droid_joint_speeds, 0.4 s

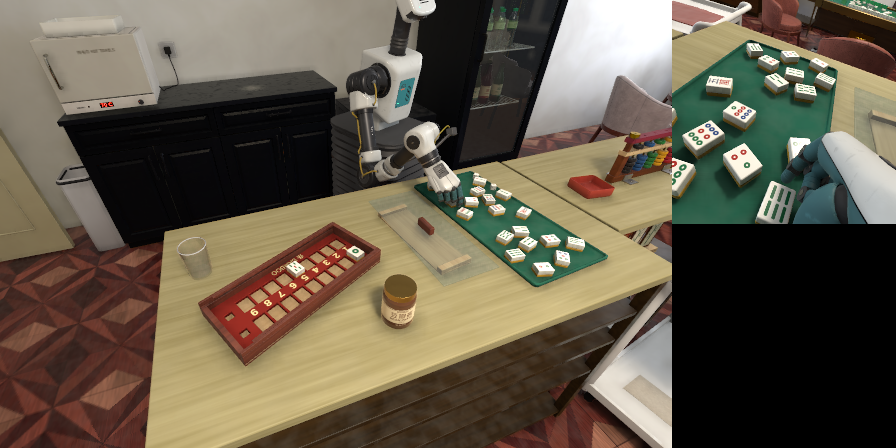R joints 29 11 124 17 -102 36, 530 -228 29, 8 37 -93, 95 -31 -4, 30, tips 15 15 124, 15 78 125, 6 43 74, -10 40 66, -22 39 60. Torso joints 203. Base. Camera 1004 -1081 611, -63 50 -60, 64 77 -3

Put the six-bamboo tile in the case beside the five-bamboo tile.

[0.00, -0.01, -0.01, -0.01, 0.01, -0.01, 0.75, 0.000, 0.013, 0.000, 0.000, -0.013, 0.000, 0.000, 0.000, 0.000, 0.000, 0.000, 0.000, 0.000, 0.000, 0.000, 0.000, 0.000, 0.000, 0.000]
